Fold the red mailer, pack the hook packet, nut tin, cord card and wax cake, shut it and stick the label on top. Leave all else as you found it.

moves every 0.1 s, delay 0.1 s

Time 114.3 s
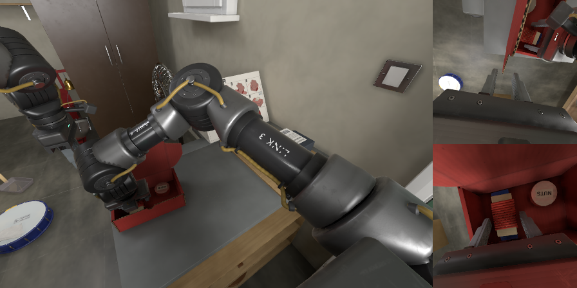C539 R432626335482592536590500544061e494532329 L402589341503600501543500410032e399510277

R512441506e521456499
R532453515
R553474526
R566491533
R569497535500502500500
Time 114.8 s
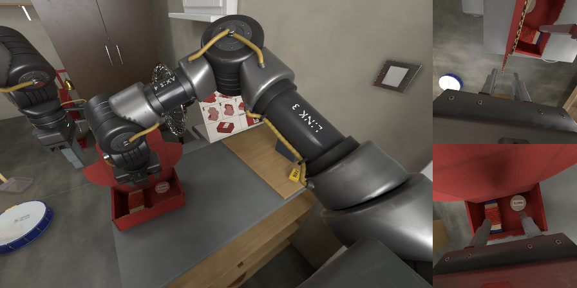C538 R447607343482591537590500544061e508518334 L402588342503600501543500410032e399510278

R570499534499506499500e562494524
R570498532498511499500e560494518
R569498531498516498500
R570498532498519498500
R572500531498521498500
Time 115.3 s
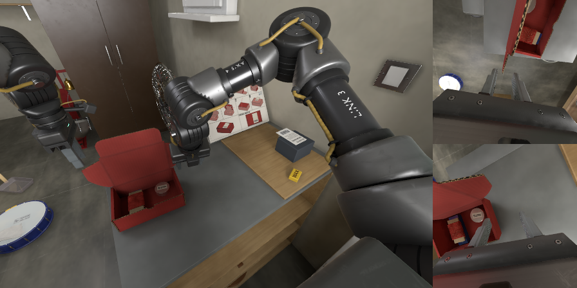C539 R484607360490592537597500525061e544515346 L402588342503600501543500410032e399510277

R574501527499521499500e554501504
R575505516500521499500e552501501
R577507507501521498500e551504499
R577509502501521498500e551507497
R576509501502521498500e551506494
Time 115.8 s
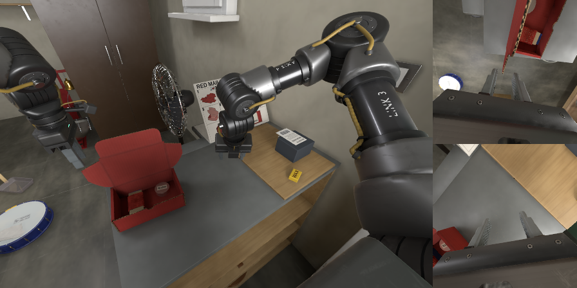C539 R521609368505593538599498490061e570517347 L402588341503600501543500410032e399510277

R577509502502521499500e549500488
R577509501503521499497e550503485
R578509501504520498500e553510484
R578510501504520498500e555519483
R578509501505520498500e556521479
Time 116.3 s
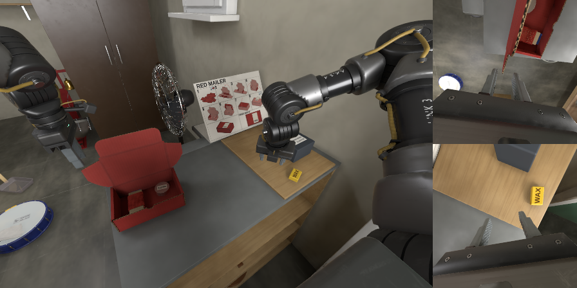C539 R555613368518591538592498460058e591519341 L402588341503600501543500410032e399510277

R573509501505519499500e552522476
R547506500503513499500e533516484
R520502500e512508494
R502499501e498500501
hold
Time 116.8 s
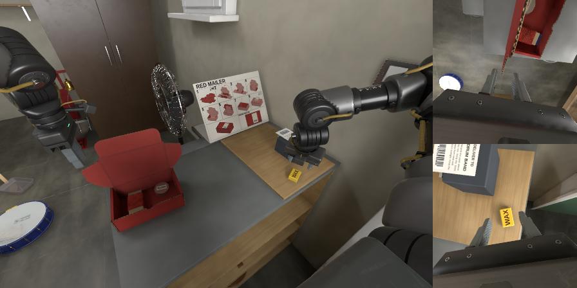C539 R579617368528589537581500441058e611528333 L402588341503600501543500410032e398510277

hold
hold
R503510502501501500500
R503521505501502500500
R502529504
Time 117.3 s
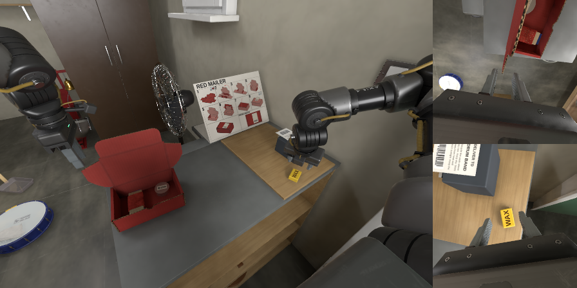C539 R579620369528588538580500440058e610530334 L402588342503600501543500410032e399510277

R501531502
R500527500
R500521499
R500514499
R500509500
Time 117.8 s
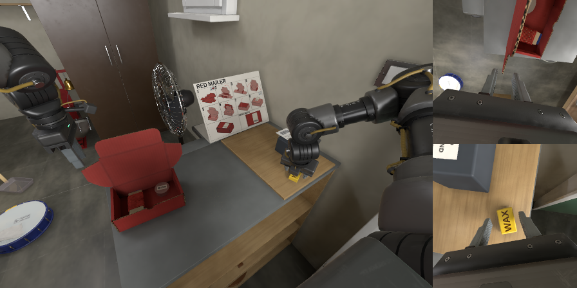C539 R580632370529588537579500439058e608536337 L402588341503600501543500410032e399510277

hold
hold
R500500499
R500500499500500500460
R500500499500500500460
